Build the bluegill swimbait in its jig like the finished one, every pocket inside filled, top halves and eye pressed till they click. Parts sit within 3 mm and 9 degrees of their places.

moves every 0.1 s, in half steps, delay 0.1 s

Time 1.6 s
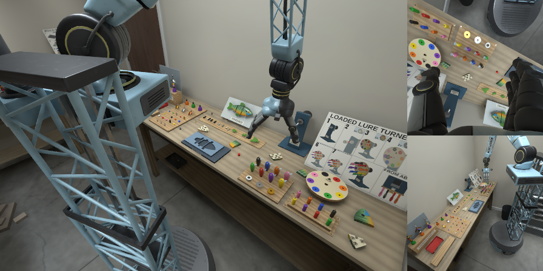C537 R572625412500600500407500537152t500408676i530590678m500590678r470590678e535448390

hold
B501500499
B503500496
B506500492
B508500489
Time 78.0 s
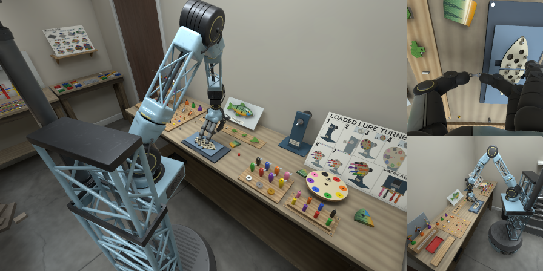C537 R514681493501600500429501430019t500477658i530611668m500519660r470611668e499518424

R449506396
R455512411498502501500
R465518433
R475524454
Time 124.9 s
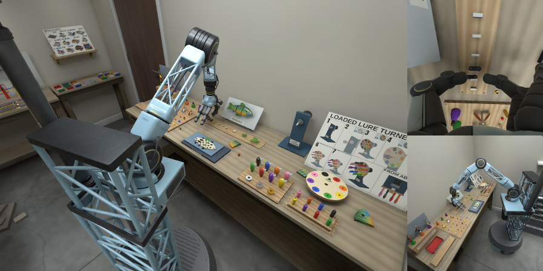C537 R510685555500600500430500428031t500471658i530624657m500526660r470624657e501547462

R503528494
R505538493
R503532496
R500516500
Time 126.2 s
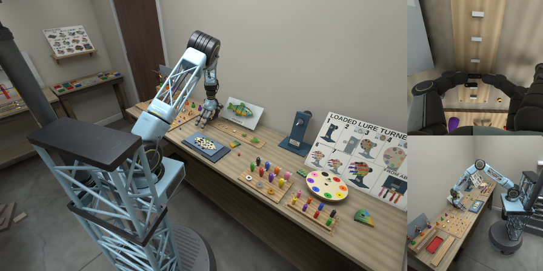C537 R511692554500600500430500428024t500475658i530624657m500523660r470624657e503550464

Rt500500499i500498502m500497499r500498502
Ri500495505r500493506
Rt500502499i500493506m500497499r500493506
Ri500492506r500493505
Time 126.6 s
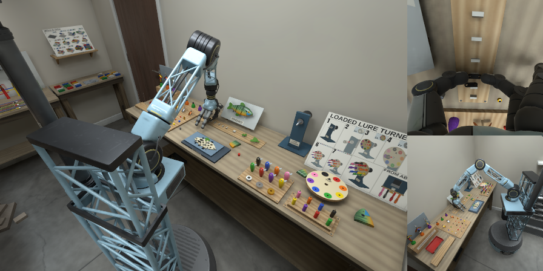C537 R511691554500600500430500428024t500474658i530622660m500522660r470620661e503550464

Ri500496503r500495504
Ri500495504r500495504
Ri500495503r500495503
R499494494500504500500i500496503r500497502
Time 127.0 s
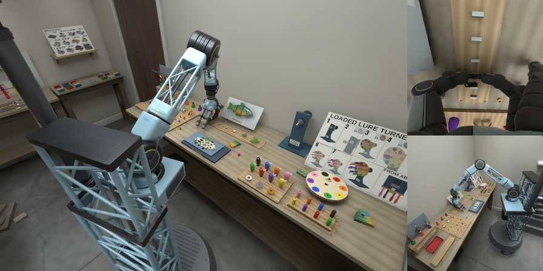C537 R511691554500600500430500428024t500474658i530615665m500522660r470614666e503550464

R497486481500512500500
R495482462500530500500i500499501r500499500
R493484442499552503500
R491488430499566503500
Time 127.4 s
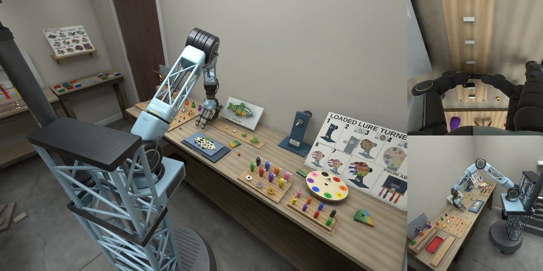C537 R510689549500600500421500439024t500475658i530611668m500522660r470610668e500543460

R492490424499568503500
R493492438498552501500
R496496468498526501500
hold
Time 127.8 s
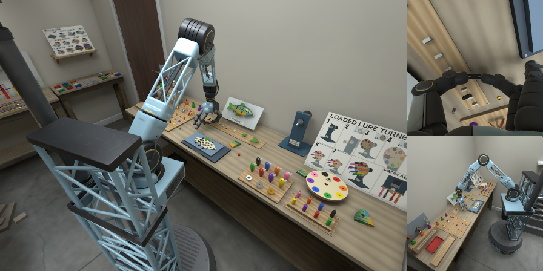C537 R509687535499600500403499476024t500475658i530611668m500522660r470610667e495535455

R499500503498500501500
R500498500
R500496496498502501500
R497486474500510500500
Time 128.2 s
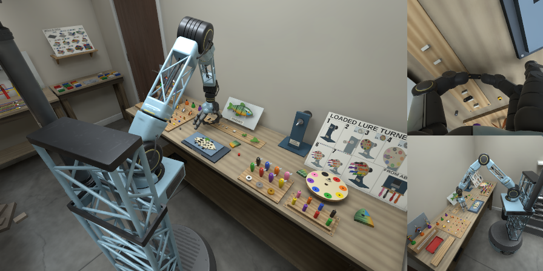C537 R508687535498600500403498477024t500475658i530611668m500522660r470610667e496536455

R493476449500520500500
R488472420500536500500
R485478403500550500500
R485486394500560500500
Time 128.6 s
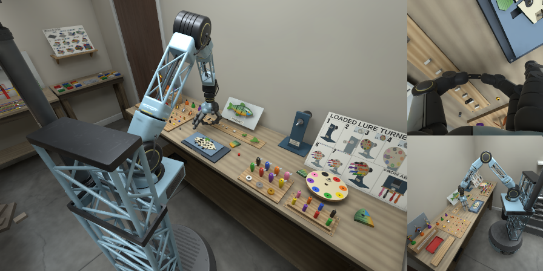C537 R507683524498600500400498496024t500475658i530611668m500522660r470610667e490526447

R484490392500566500500
R486494391500566500500
R486498391498564501500
R484504397498558501500
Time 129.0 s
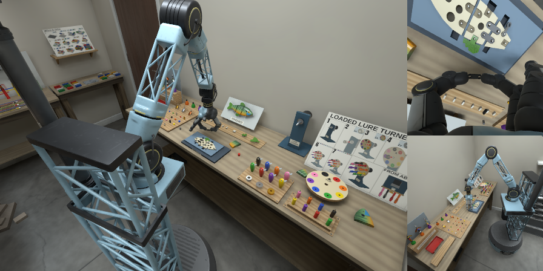C537 R504681502499600502408498540024t500475658i530611668m500522660r470610667e482516437

R485510408497548499500
R489518431497534499500
R494522451498520501500
R497518474498508501500
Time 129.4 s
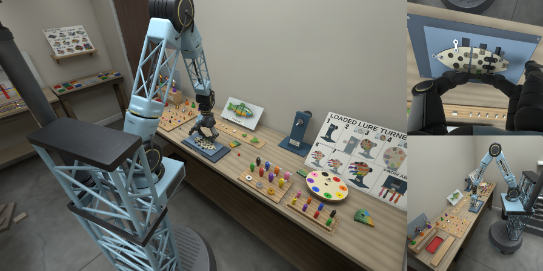C537 R501684485500600502425498566024t500475658i530611668m500522660r470610667e479513434

hold
hold
R501498502500500500500
hold
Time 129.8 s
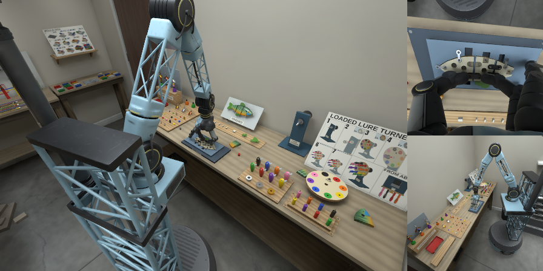C537 R501685483499600502426498567024t500475658i530611668m500522660r470610667e479513434

R500500500t500501500i500500499r500501500
R501502497i500502499r500502499
R502506499i500504497m500498499r500503498
R503506501i500504497r500504497
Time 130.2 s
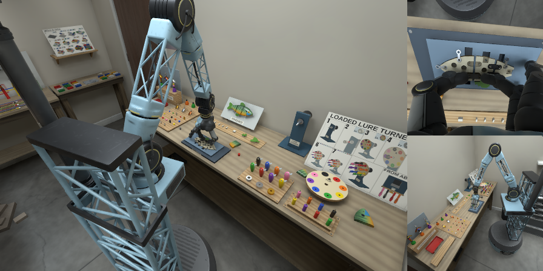C537 R501686483499600502426498568024t500474658i530613667m500522660r470612667e479514434

R504506503i500503497r500504497
R504506503i500504497r500504497e497504511
R504506503t500501500r500504498e497504511
R501506502i500503498m500499500r500503498
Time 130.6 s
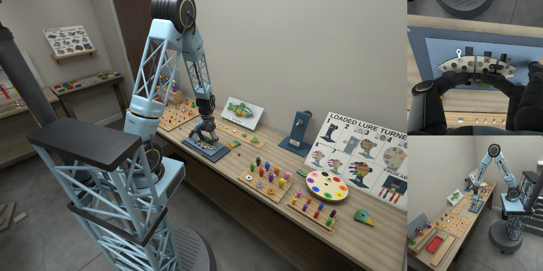C537 R502687483499600502426498568024t500474658i530617663m500522660r470616663e479514436

hold
R500502500r500502498
Ri500501499
hold
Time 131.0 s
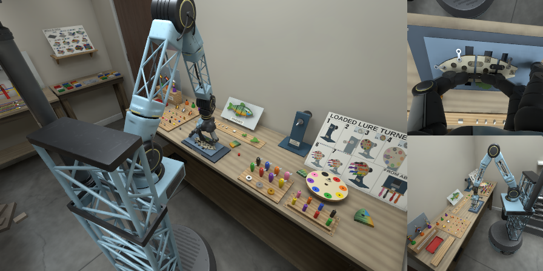C537 R502688483499600502426498568024t500475658i530619662m500522660r470616665e479515437

hold
Rr500503497
Rm500499500r500501499
Rt500499500m500501500r500500501
Rr500501499
Rt500498500m500502500
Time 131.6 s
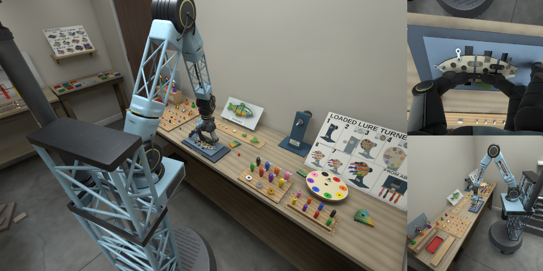C537 R502688484499600502426498568024t500474658i530619661m500522660r470616665e479515437

Rt500496500i500502499m500504500r500504497
Rt500497500i500503497r500506495
Ri500503497r500506495
Ri500502498
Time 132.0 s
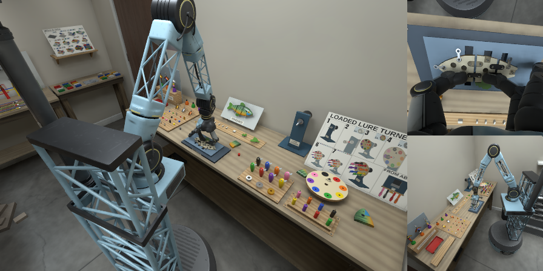C537 R502688484499600502426498568031t500471658i530621660m500526660r470621661e479515437

Rr500503497
R503496501r500502498
R515480506i500505496r500502498
R535464513i500505496r500504496
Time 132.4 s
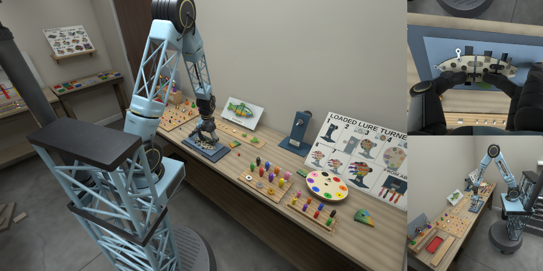C537 R502687484499600502426498568032t500471658i530621660m500526660r470622660e479514436

R571464525i500503497
R603476537500498500500
R624490546i500501499r500504496
R629496547497498499500i500503497
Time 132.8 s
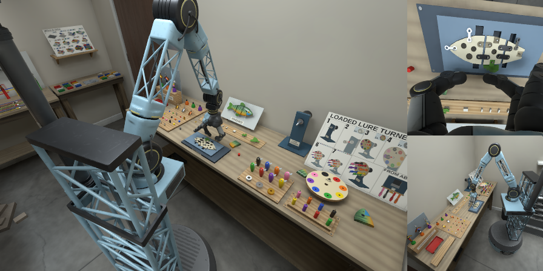C537 R518681489499600502426498567032t500471658i530622659m500526660r470622660e487517434

R632502548499498498500
R632508548499496498500i500503497
R631514547
R625516545
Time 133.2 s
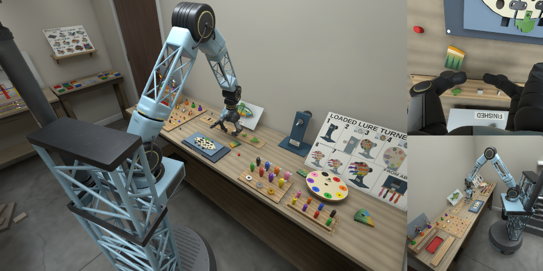C537 R544682499499600500424499565032t500471658i530623659m500526660r470622660e501527439

R611516539501498497500
R589514533
R552508519
R518502508
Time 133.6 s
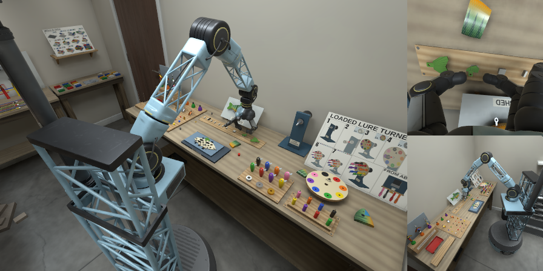C537 R565685506499600500424500565032t500471658i530622659m500526660r470622660e511537442

hold
hold
hold
R500506500t500504500i500502498m500496500r500503497
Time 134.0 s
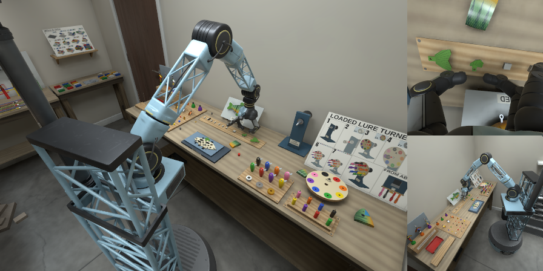C537 R566685507500600500424500565032t500471658i530622659m500526660r470622660e511537442

R499512498t500505500m500495500
R499518498t500505500m500495500
R499518498t500504500i500503497m500495500
R499518498500502500500t500503500m500496500
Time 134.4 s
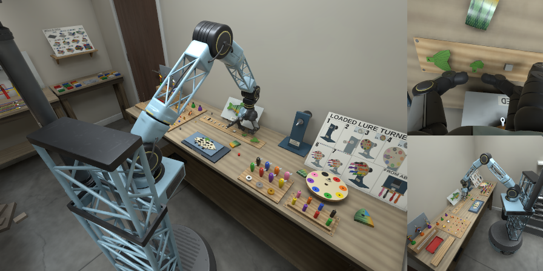C537 R566687507500600500424500565023t500475658i530621660m500521660r470621660e512538443

R500518500t500503500
R500516500t500504500
R500514500t500501498i500503497m500496498r500503497
Rt500505496i500500499m500489494r500500499
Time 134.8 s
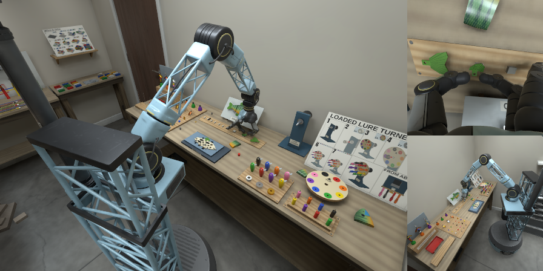C537 R566691506500600500424500565016t500479659i530621661m500518660r470621660e513540444

R498504501t500500499i500504496m500499500r500504496
Rt500501501i500503497m500504502r500503497
Ri500507494m500506503r500503497
Rt500500501
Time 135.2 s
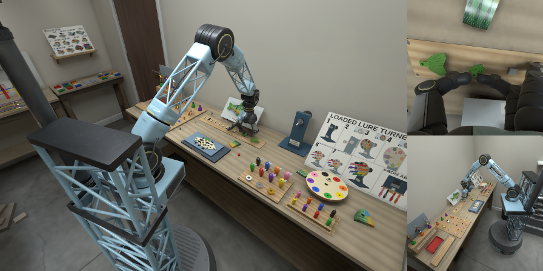C537 R566692507500600500424500565012t500480657i530618663m500516659r470618663e513540444

Rt500503500m500496500r500507494
Rt500506500
Rm500495500
Rt500504500m500495500
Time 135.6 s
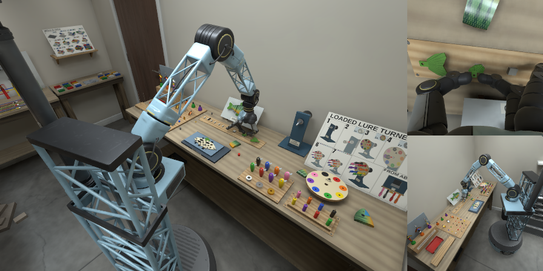C537 R566692507500600500424500565007t500484658i530625657m500514660r470622659e513540444

Rt500503500m500495500
Rt500500499m500499499
Ri500497503m500498498r500498502
Rt500502499i500495504m500496498r500496504
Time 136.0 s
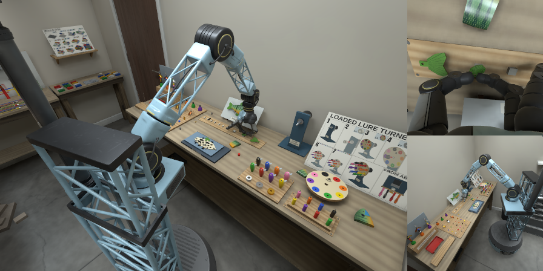C537 R566691507500600500424500565004t500485658i530625657m500512660r470624658e513540444

Ri500494505r500495504
Ri500495504r500496503
Ri500494505r500498501
Rr500501499
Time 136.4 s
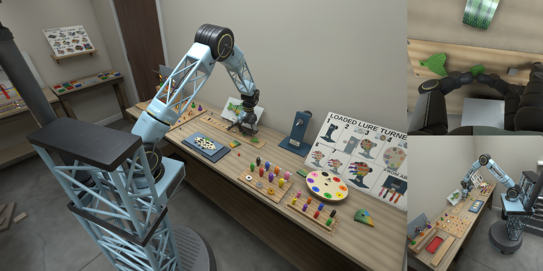C537 R566691507500600500424500565003t500485658i530618663m500512660r470615665e513540444

hold
R499498498i500500499
R490486494
R475472491i500500499
